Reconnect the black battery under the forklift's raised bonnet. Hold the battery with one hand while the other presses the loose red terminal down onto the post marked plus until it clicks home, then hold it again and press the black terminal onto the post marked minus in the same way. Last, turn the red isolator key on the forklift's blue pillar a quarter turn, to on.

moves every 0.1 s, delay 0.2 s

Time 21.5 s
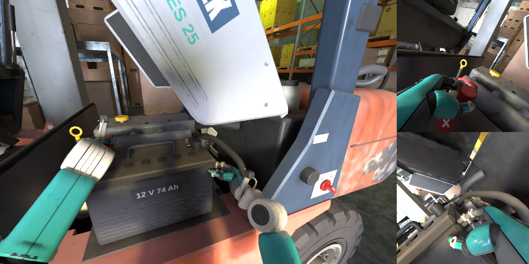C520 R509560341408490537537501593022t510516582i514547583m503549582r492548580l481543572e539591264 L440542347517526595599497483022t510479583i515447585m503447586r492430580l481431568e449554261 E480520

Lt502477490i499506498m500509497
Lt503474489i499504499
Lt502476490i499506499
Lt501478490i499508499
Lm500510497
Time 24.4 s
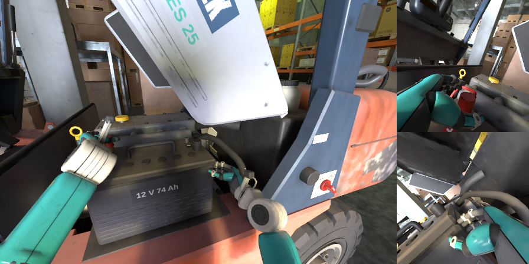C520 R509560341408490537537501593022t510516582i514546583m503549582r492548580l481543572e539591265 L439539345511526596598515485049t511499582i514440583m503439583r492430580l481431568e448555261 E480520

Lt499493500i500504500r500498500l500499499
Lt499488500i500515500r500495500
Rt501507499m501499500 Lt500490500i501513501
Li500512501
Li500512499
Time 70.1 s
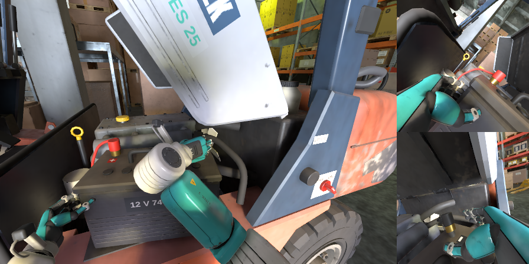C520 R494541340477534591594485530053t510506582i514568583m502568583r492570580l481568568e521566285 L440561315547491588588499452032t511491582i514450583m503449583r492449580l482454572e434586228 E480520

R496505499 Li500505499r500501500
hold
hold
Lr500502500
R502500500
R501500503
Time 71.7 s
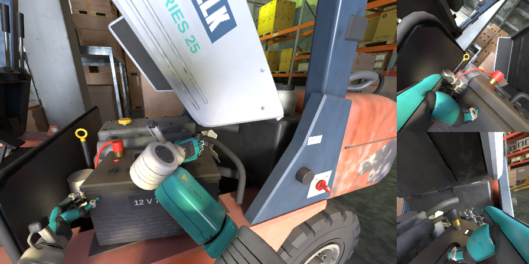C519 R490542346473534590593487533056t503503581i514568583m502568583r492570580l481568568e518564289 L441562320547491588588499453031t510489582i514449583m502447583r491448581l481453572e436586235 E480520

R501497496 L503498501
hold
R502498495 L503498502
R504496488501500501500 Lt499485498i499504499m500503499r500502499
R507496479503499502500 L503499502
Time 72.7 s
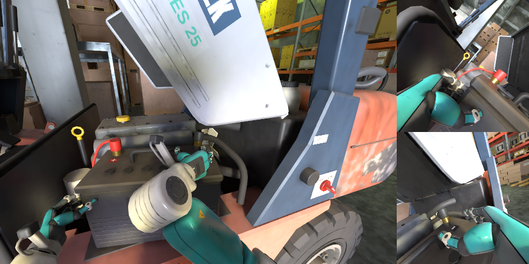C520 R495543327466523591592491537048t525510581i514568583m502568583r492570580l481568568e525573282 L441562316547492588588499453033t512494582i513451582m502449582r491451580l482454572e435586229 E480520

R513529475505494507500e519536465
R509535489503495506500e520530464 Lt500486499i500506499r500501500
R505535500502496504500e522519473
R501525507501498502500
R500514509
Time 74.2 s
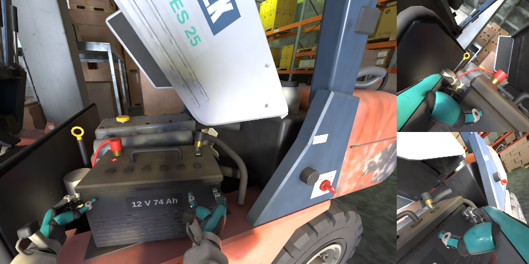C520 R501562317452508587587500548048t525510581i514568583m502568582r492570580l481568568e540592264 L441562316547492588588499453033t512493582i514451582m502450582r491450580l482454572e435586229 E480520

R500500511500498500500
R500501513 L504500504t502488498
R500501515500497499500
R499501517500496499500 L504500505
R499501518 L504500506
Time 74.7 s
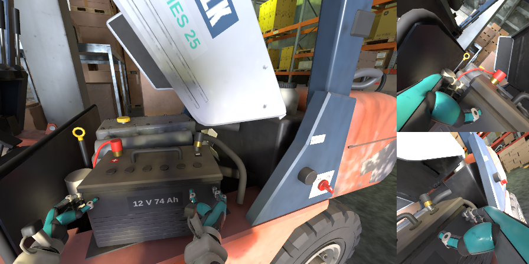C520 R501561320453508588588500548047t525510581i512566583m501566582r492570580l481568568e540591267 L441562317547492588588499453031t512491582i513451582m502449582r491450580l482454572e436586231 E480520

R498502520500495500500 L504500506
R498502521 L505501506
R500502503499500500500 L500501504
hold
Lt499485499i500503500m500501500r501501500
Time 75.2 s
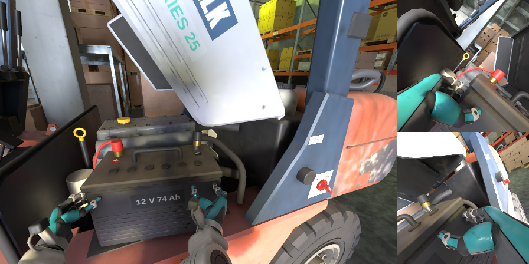C519 R502562323453507588588500548046t525510581i513566583m501566582r492570580l481568568e541591268 L442562318546492588588499453031t512492582i513452582m502449582r491451580l482454572e437587233 E480520

Rm500502500 L501499501t499483499i500500501
hold
R500499502 Li500502500
R500499504
R499499506 L501500502
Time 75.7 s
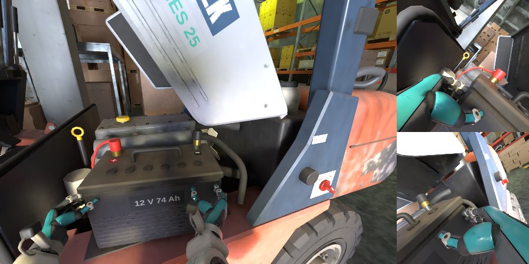C520 R502562320453508588588501547047t525510581i514568583m502567582r492570580l481568568e540591265 L441562316547492588588499453032t513494582i514453583m502451582r492452580l482454572e435586229 E480520

R499499507
R500500508 L501500503
R500500509501498500500
R499500510 L502500504
R499501511500497499500
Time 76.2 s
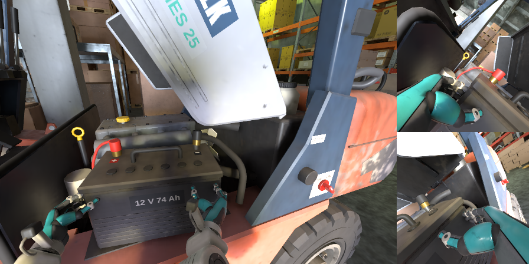C520 R502562322453508588588501547047t525510581i512567583m502566582r492570580l481568568e540591267 L441562317547492588588499453031t513493582i514453583m502451582r492452580l482454572e436587230 E480520

R499501512
R499501513
R498501514500496500500 L501501506
R498501515 L502501506
R498501514
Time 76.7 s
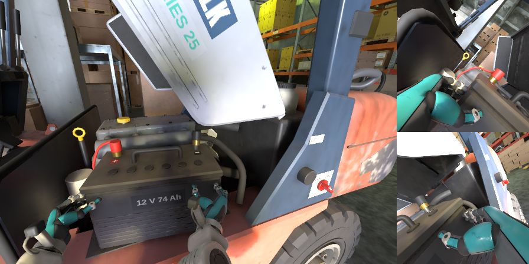C520 R502562324453507588588500547046t525510581i511566583m501566582r492570580l481568568e540591268 L442562318547492588588499453032t512494582i513454582m502451582r492452580l482454572e436587232 E480520

R498501514 L501501506
R498501514500496500500 L501501506
R498501514500495500500 L501500506
R498501514 L501500506
R497501513
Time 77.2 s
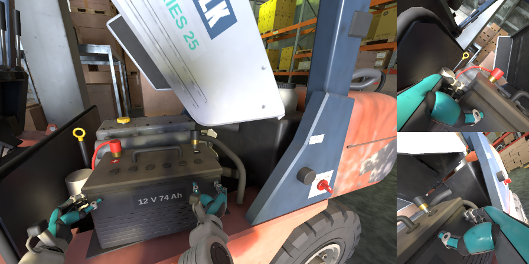C520 R503562326452507588588501548047t525510581i512567583m502566582r492570580l481568568e540591269 L442562318547491588588499453033t513495582i514454582m502451582r492452580l482454572e436587233 E480520

R497501513 L501501506
R498500513
R498500513500495499500 L501501505
R498501513 L501500505
R498501512 L501500505
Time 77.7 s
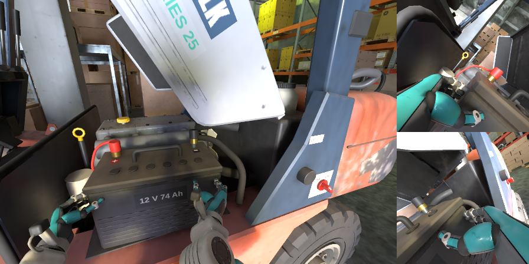C520 R503562328452507587587500549047t525510581i512567583m502567581r492570580l481568568e540590269 L442562318547491588588499453034t512497582i514455582m502452582r492452580l482454572e436587233 E480520

R497501512499496500500 L501501505
R497501512
R497501512500496500500 Li501500500
hold
hold
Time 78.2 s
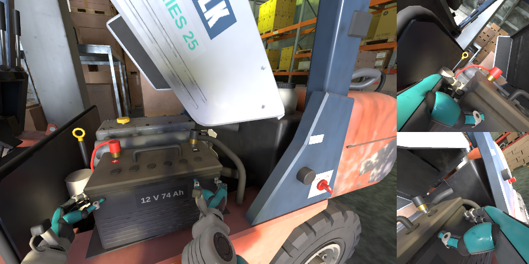C520 R503562329451508587587501549047t525510581i512568583m502567581r492570580l481568568e541590270 L443562318547491588588499453035t512498582i514454582m502451582r492452580l482454572e437587233 E480520

hold
Lt500479498
Li499500500
hold
hold
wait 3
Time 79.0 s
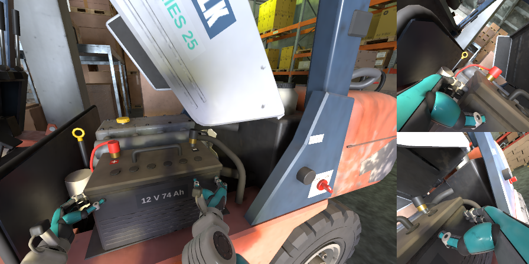C520 R503562330450507586587500550048t525510581i512569582m502568581r492570580l481568568e541589270 L443562318548491588588499452037t512500582i514454582m502452582r492452580l482454572e436587232 E480520

R498498502i501499500e506497503 L500501505
R500493496i501500500m500500501
R502482491499498498500t500499500i500499500m500501500 L501500503t498478499i500501500
R503471489497501496500t500496500i499500500m500502499 L503499501
R501464498495505495500t493489501i500501500m500498500r500499500l500499500 L503499500
R496462511494507494500t490490501i501498501m501494501r500496500l500497501 Li500503500
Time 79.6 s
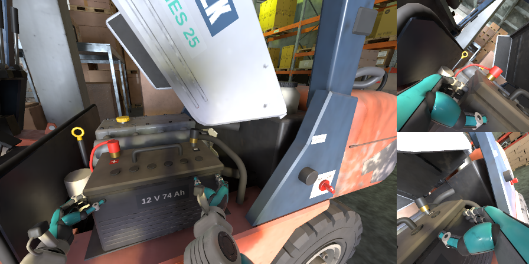C520 R503558326449509586586500551049t525510581i513569582m502569582r492570580l481568568e542588270 L444562317548492587588499452038t514501582i514454582m502452582r492452580l482454572e437587230 E480520

R492471526492508494500t489494501i501495501m501493501r500494500l500496502e472467528 L502499501t498481499i500504499m500502500
R489482538491509495500t492498500i501493501r500494500e475466523
R490489544493508497500t494500500e478468517
R492492545495505498500e483470514
R497497543497500500500e494473512
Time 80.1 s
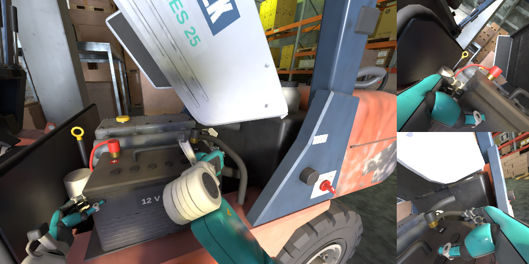C520 R501543335462525589592497540054t514499582i513564583m503563582r492564580l482563571e529574282 L444562316547492588588498452037t513498582i514453582m502450582r492452580l482454572e438587229 E480520

R501500540498497501500e499476510
R501501534e497479507 L502500501
R498501527500499501500
R497501518501499501500
R498501510 Lt499483498m500504499
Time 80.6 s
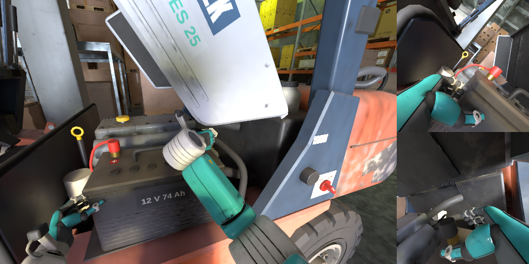C520 R498541357464531588592498538053t510500582i514562583m503563582r492563580l482563571e524560288 L444562315547492588588499453036t513497582i514453582m502449583r492451580l482454572e438587229 E480520

R500500504
L502499501
hold
R502500499
Rt500505500i500497500m500494501r500495500l500495501
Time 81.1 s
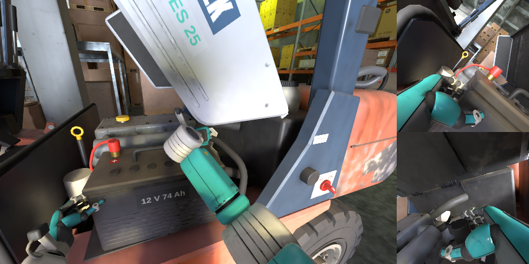C520 R497542363463530588592498539053t510500582i514562583m503563582r492563580l482563571e522556288 L445562315547492588588499453035t513496582i514452582m502449583r492451580l482454572e438587229 E480520

R504499498
R505498497m500495500r500495500l500496501
Rt500504500i500498500m500495500r500495500l500497500
R503499498t500504500i500497500m500495500r500495500l500499499
Rt500504500m500495500r500495500l499500499 Lt500484499
Rt500504500i500498500m500495500r500495500l499502499
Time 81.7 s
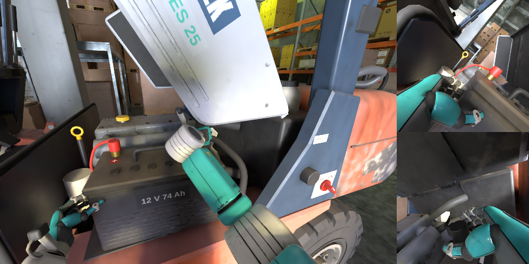C520 R498541362463530588592498539041t510506582i514558583m503555583r492555580l483553573e523557288 L445562315547492588588499453035t513496582i514452582m502449583r492451580l482454572e438588229 E480520

Rt500504500i500497500m500494500r500495500l499502498
Rt500504500m500495500r500495500
Rt500504500i500497500m500494500r500495500l500506498
Rt500505500i500496500m500494500r500495500
Ri500495500m500499500r500495500l500504500
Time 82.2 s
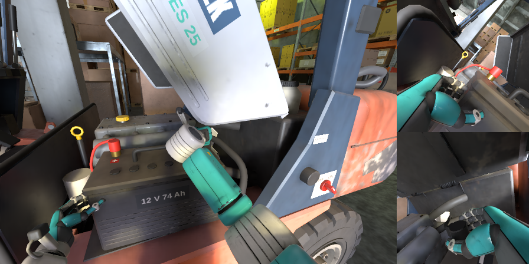C520 R498541362463530588592498539029t510512582i514554583m503547583r492547580l482554572e523557288 L445562315547492588588499453035t513496582i514452582m502449583r492451580l482454572e438588229 E480520

Rt499500500i500494500r500495500
Ri500493500m500500499r500500499
Ri500493499r500500499
Ri500493499
Rt500508499i500495499m500497499
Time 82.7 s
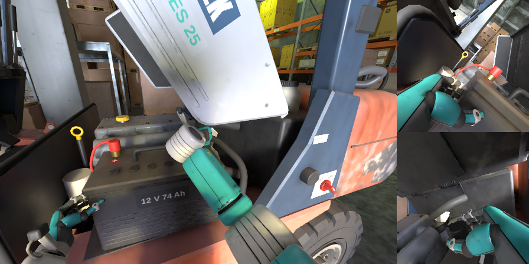C520 R498541362463530588592498539024t510512582i514546583m503546583r492544580l482560572e523557288 L445562315547492588588499453035t513495582i514452582m502449583r492451580l482454572e438588229 E480520

Rt502522494i500489497m500494498r500498500l500499500
R500500498501500498500t505537481i499481492m500489496r500496499l500498501
R500500497503500497500t508544464i499472483m500484492r501492498l500497501
R500500496504500496500i499471483r501491497l500497501
R500499496505500496500t506541465i499468481m502481491l500498500
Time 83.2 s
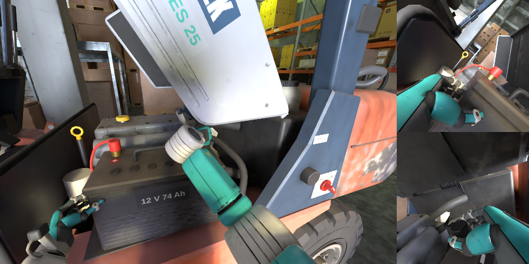C520 R498541362464530588592496539018t511517582i514545583m502545583r491545580l482558572e523557288 L445562315547492588588499453035t513495582i514452582m502449582r492451580l482454572e438588229 E480520

R499500496r501491497 Lt501484498i499505499r499500500
R500501496501500499500
R500502497
R500502497
R500502497
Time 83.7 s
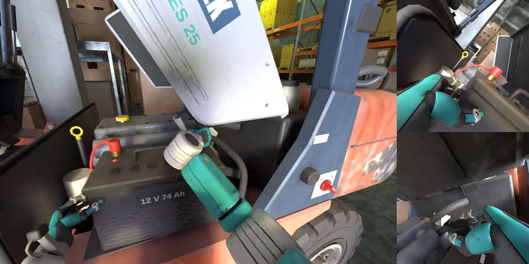C520 R498542361466527590592489538017t513518581i514545583m502544583r492544580l482554573e523559287 L445562315547492588588499453034t514494582i513452582m502449582r491451580l482454572e438587228 E480520

Rt504540467i499467480m501481490
hold
hold
R499502498500499499500
R499503497501499498500
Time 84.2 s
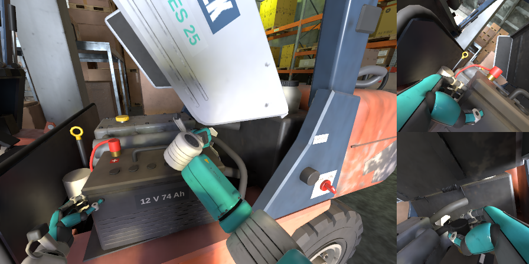C520 R498542362466527590592489538016t514519581i514546583m504545583r492544580l482554573e523559287 L444562315547492588588499453034t514494582i513451582m502448583r491450580l482454572e438588228 E480520

R499505497501500497500t502539468i499467480r501490496
R498506497501500497500
R498506497501500497500
R499505497501500497500
R499504497
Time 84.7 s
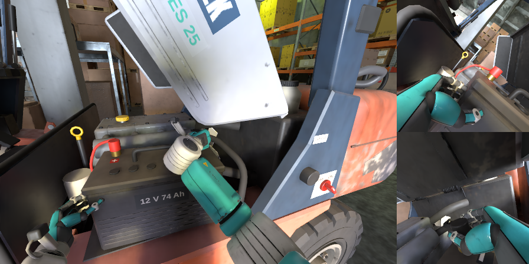C520 R497543361467526591591484538016t515519581i514546583m504545583r493544580l482555573e524560287 L444562315547492588588499453034t514494582i513451582m502448583r491450580l482454572e438588229 E480520

Lt500486499m501506498r501501500
hold
hold
R499506498
R499508498500500499500
R499510498500500498500t503539464i498468482m499482491r500493498
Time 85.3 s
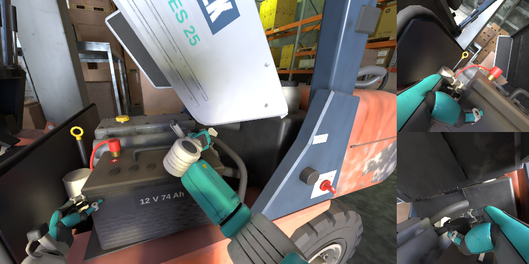C520 R497544362468526591591481538016t515520581i514546583m504545583r493544580l482555573e524561287 L444562315547492588588499453034t514493582i513451582m503448582r492450580l482454572e438588229 E480520

R499512498500500498500
R498512498
R499511498499500499500t499535468r500494498
R499509498499500499500
hold
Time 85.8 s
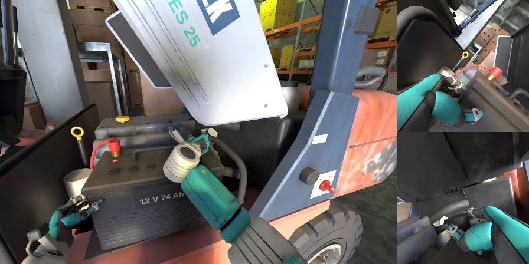C520 R497546362468526591590478537014t522526578i516552583m506548584r493539579l482555573e524562287 L444562316547492588588499453034t513493582i513451582m503448582r492449580l482454572e438588229 E480520

Rt495531470r500497499
R501500500500500500500 L501500500
hold
hold
hold
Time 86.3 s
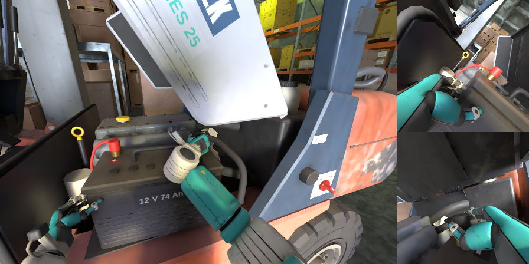C520 R497546362468526591590477538013t524527578i515551582m506547584r492538578l482555573e524562287 L444562316547492588588499453033t514492582i513450583m503448582r492449580l482454572e438587229 E480520

hold
Rt497522485i499478494m498489496r500499500
R501501498t500502499i500498500m500499500r500501500l500501500 Li500507499m499505499r500501500
Rt500498500i500502500m501502500r500502500l500502500
Rt500497500i500504500m501504500r500504500l500504499
Rt497488502i500509500m500508499r500511501l500508497
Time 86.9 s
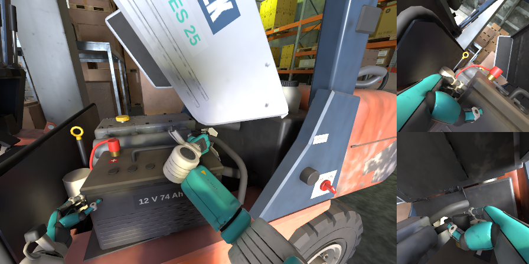C520 R497546361469526591590477537015t525525579i515552583m505548584r492538578l482555573e524562287 L444562315547492588588499453033t514492582i513450583m503448582r492449580l482454572e437587228 E480520

Rt493471503i499516500m500519499r500524502l500510496
Rt488471502m499516499r500521502l500507497
Rt490483500i499504499m497509499r500514500l500506497
Rt493496499r500507500l499505497
Ri500499500r500504500l499503499
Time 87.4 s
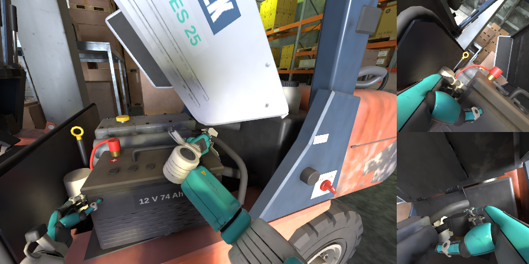C520 R497546361468525591590477537061t516496582i514569582m505566583r492562581l482564570e525563287 L444562315547492588588499453032t514491582i513450583m502448582r492449581l482454572e438588228 E480520

Rt498500500
hold
R502498498
R502494496498501501500
R502490495497502501500
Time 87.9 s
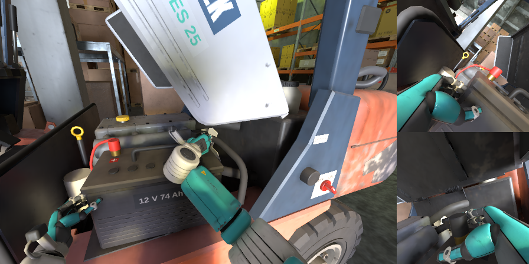C520 R497546361468526591590477537061t510495582i514564584m503567583r492567581l481567569e525563287 L444562315546492588588499453031t514490582i513450583m502448582r492449581l482454572e438588228 E480520

R502487494497502501500
R502487494498502501500
R502487494498502501500
R501490495498501501500
hold
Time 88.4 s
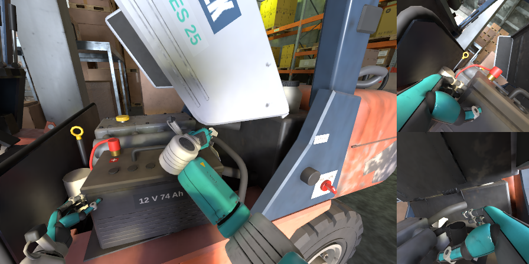C520 R497541359471529591591480535061t510495582i514564584m503567583r492567581l481567569e524560287 L444562315546492588588499453031t514490582i513450583m502448582r492449581l482454572e438588228 E480520

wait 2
Ri500502499
Ri500493501
Ri500478501
Ri500478500
Lm500504500
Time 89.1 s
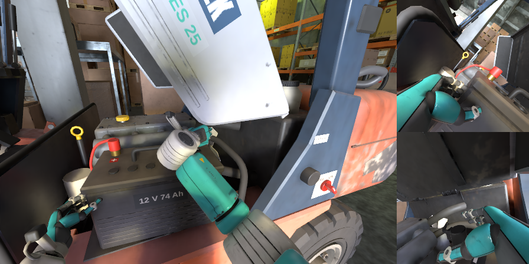C520 R497539358471530591592481535059t510495582i514561584m503567583r492567581l481567569e523559287 L444562315546492588588499453031t514490582i513450583m502448582r492449581l482454572e438588228 E480520

hold
hold
hold
hold
R501501500
R500503500
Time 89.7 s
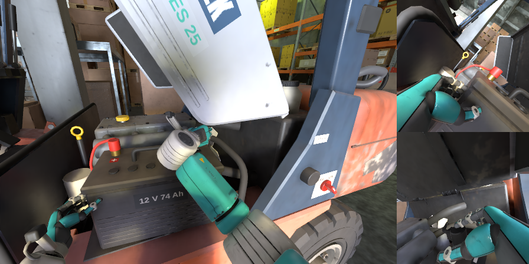C520 R497539358471530591592481535047t510495582i514537584m503567583r492567581l481567569e523559287 L444562315546492588588499453031t513490582i513451583m502448582r492449581l482454572e438588228 E480520

R500504500
R501504499
R501503499i501505501
R502503499i502511501
R502504499i501511501
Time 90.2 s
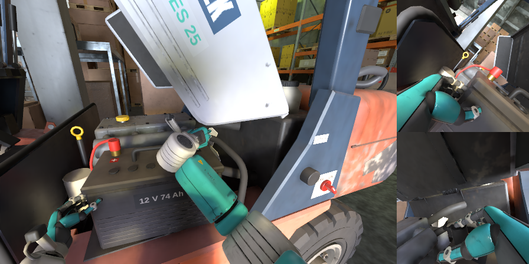C520 R496541359471530591592481535048t510495582i514538584m503567583r492567581l481567569e522559287 L444562315546492588588499453030t513490582i513451583m502448582r492449581l482454572e438588228 E480520

R502504499i500511500
Ri499509500
Ri499508500
R503502500
hold
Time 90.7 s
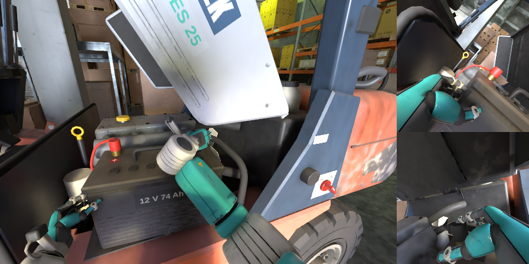C520 R496542359471530591592481535052t510495582i516546585m503567583r492567581l481567569e523560287 L444562315547492588588499453030t513490582i513451583m502449582r492450581l482454572e438588229 E480520

Li501508498m500505499r500499500
R502501500
R502498500500500501500 Li500506499m500504500r500502500
R502495500502500502500
R501490501505498504500i500505499
R499486502507496506500 Li500507499m500505499r500499500
